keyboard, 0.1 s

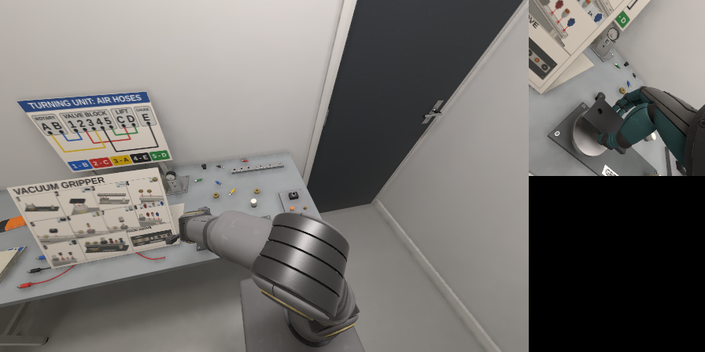R -206 577 310, -1 100 1, -20 -1 98, 43, tips 13 9 104, 18 65 105, 4 66 105. Base. Camera 1518, 0 72 69, 100 0 0

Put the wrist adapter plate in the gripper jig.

> f1 x14
